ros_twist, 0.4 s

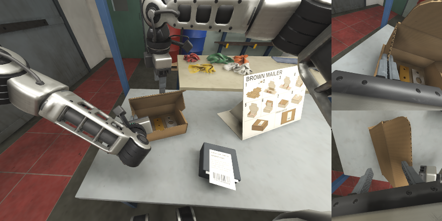R 495 -40 260, 13 1 -99, -98 -14 -13, 70. L 446 76 136, 90 15 -41, 19 -98 6, 2. Base. Head -8 44. Camera 121 -12 478, 71 -10 -69, -14 -99 0

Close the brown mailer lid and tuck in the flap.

right_twist: {linear: {x: -0.026, y: -0.002, z: -0.111}, angular: {x: -0.03, y: 0.25, z: 0.00}}
right_gripper: {position: 0.064}
left_twist: {linear: {x: -0.001, y: 0.001, z: -0.001}, angular: {x: 0.00, y: 0.00, z: 0.00}}
left_gripper: {position: 0.000}
cmd_vel: {linear: {x: 0.000, y: 0.000}, angular: {z: 0.000}}
head: {pan: 0.00, tilt: 0.00}
